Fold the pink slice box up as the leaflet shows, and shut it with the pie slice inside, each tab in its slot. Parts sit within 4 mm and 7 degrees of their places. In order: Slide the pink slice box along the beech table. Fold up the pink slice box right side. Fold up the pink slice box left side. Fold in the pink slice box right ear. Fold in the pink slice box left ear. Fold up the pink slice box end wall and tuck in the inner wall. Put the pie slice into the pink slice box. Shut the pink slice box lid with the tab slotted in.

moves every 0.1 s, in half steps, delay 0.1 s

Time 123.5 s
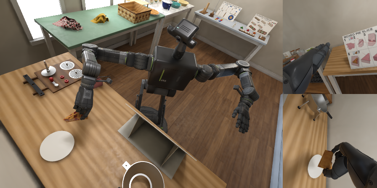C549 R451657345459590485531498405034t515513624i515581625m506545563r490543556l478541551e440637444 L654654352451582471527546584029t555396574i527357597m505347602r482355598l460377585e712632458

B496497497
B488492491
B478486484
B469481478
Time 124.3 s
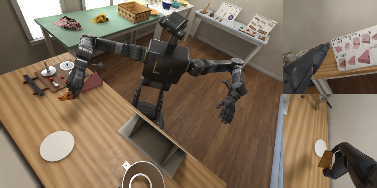C549 R431657380458590490521499402034t515514624i515581625m506545563r490543556l478541551e431637475 L634654365448582476536546581029t555396574i527357597m505347602r482355598l460377585e703632464

B442465457
R501496506499500502500 B442465457
R500498500 B441465457
B442466458
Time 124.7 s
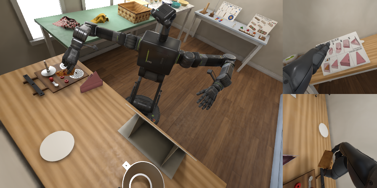C549 R411657425457590495508498400034t515514624i515581625m506545563r490543556l478541551e424637519 L610654386446582483546546576029t555396574i527357597m505347602r482355598l460377585e692632474

B444467459
B450470463
Rt499508500i502491500 B454472466
B461476471
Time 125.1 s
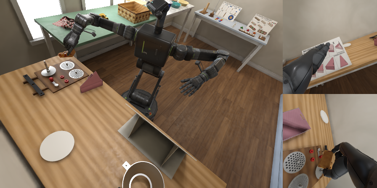C549 R398657469456590500496498400034t515514624i515580625m506545563r490543556l478541551e422637561 L592654407444582489554547570029t555396574i527357597m505347602r482355598l460377585e683632485

B469481478
B478487484
B487492490
hold
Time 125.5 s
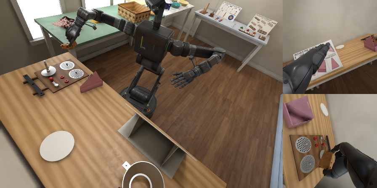C549 R394657493456590502490498400034t514513625i516580626m506545563r490543556l478541551e423637586 L583654418443582492558547567029t555396574i527357597m505347602r482355598l460377585e678632492

hold
hold
hold
hold
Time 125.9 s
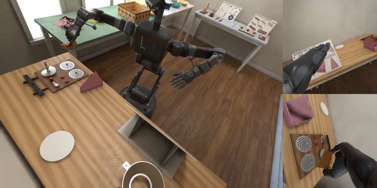C549 R393657493456590503490499401034t514513625i516580626m506545563r490543556l478541551e423637589 L582654418443582493559546567029t555396574i527357597m505347602r482355598l460377585e677632492

R521506480500484500500t501509499i499492499 L466514503494508498500
R540516456500468500500 L431532504492516494500
R550524441500458500500 L410544504489522491500
R551524439500458500500 L410544502488520493500
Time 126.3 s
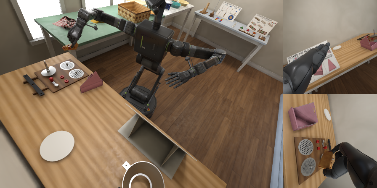C549 R398659488456590497503498400034t515513625i515580625m506545563r490543556l478541551e422637588 L574658419445583493564547561029t555396574i527357597m505347602r482355598l460377585e676631487

R551522443500458500500 L412540503488520493500
R551520445500458500500 L413538506488520493500
R551520445500458500500 L410538504486522492500
R549520444500460500500 L410538502487520495500
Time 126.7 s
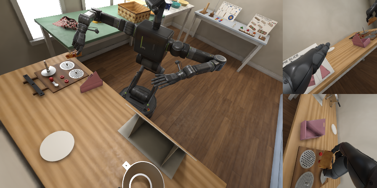C549 R408663477458590485532499405034t515514625i515580625m506545563r490543556l478541551e420635582 L557666420449586494574548547029t555396574i527357597m505347602r482355598l460377585e671635469

R549520444500458500500 L409536501487520495500
R551520445498458499500 L410538502488520493500
R550520447498460499500e491488453 L410536504486520492500
R548522451500464500500e490488451 L411536507488520493500
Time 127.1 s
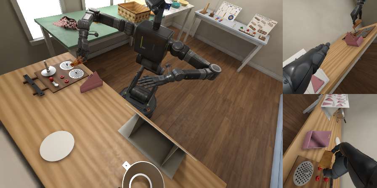C549 R419668465464590474557499418034t515514625i515580625m506545563r490543556l478541551e418632574 L539674420452587494582547531029t555396574i527357597m505347602r482355598l460377585e659644451

R547526454500466500500e491490449 L410536515489518495500
R547528459500468500500e494494452 L415538523491514496500e423538445
R546526462498472499500 L420538537493510497500e425542456
R544526466498474499500 L425538547493508497500e426548465
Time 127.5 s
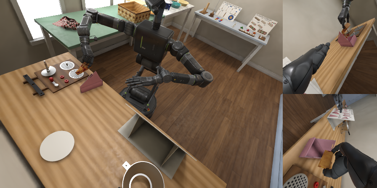C549 R427673457470590467573499431034t515514625i515580625m506545563r490543556l478541551e416631564 L523681423454589494587546519029t555396574i527357597m505347602r482355598l460377585e644653438

R543528468500476500500 L428544559
R541526469500478500500 L431544569
R529518482 L435542575499498502500
R513506495 L437542576499494502500
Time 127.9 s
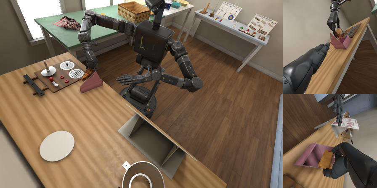C549 R436679449477590463584499446034t515514625i515580625m506545563r490543556l478541551e416631555 L506691435456589493588545515029t555396574i527357597m505347602r482355598l460377585e629665432

L438540578499490502500
L435536579497486501500
L436534577498480499500
L436532577500474500500e390584552
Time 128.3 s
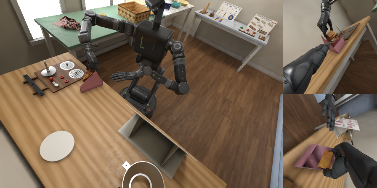C549 R437680449477590462584498446034t515514625i515580625m506545563r490543556l478541551e416632554 L493699450456589489587545521029t555396574i527357597m505347602r482355598l460377585e612683435

L436530577500472500500
L442524573497472501500
L462514549497482501500
hold
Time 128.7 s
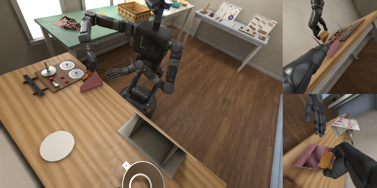C549 R437680449478590462584498446034t515514625i515580625m506545563r490543556l478541551e416631554 L481705464459589482581545537029t555396574i527357597m505347602r482355598l460377585e590698447

hold
L504498500500500500500
hold
hold
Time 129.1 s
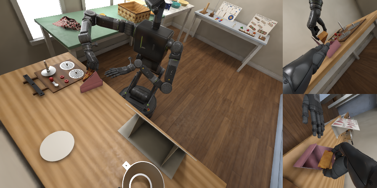C549 R437680449477590462584499446034t515514625i515580625m506545563r490543556l478541551e416631553 L480705465459589480580545538029t555396574i527357597m505347602r482355598l460377585e586700450

hold
hold
R504496502
L503498499
hold
R504496502
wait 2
R508520497500498500500 L489500511500492500500
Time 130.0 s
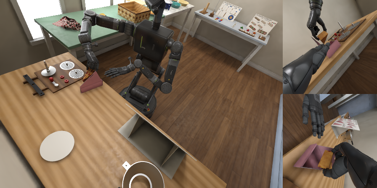C549 R437680449478590462584498446034t515514625i515580625m506545563r490543556l478541551e416631554 L480706465459589480581545538029t555396574i527357597m505347602r482355598l460377585e586700450

R511544494 L474502522500482500500
R511558494 L464504529500478500500
R509552495 L463504526500476500500e434514544
R510546496 L465506527500476500500
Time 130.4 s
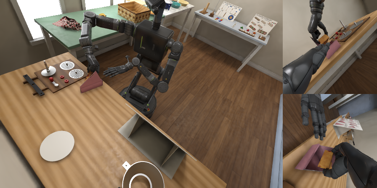C549 R438687448478590462585498447034t515514625i515580625m506545563r490543556l478541551e416634552 L475706468461589477577545546029t555396574i527357597m505347602r482355598l460377585e579703456

R510540497 L465506527499476502500
R507534499 L466510529499478502500e439498538
R506528500e500504496 L466514531500478500500e436486525
R506524502 L466518529498478499500e435478521
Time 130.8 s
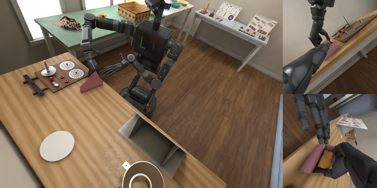C549 R439696447478590462585498447034t515514625i515580625m506545563r490543556l478541551e415637550 L468708473465589471568545557029t555396574i527357597m505347602r482355598l460377585e567705464

R504522502 L469518528498478499500e441478523
R506520502 L482512518500486500500e461484516
R506518502 L494504508
R506516502
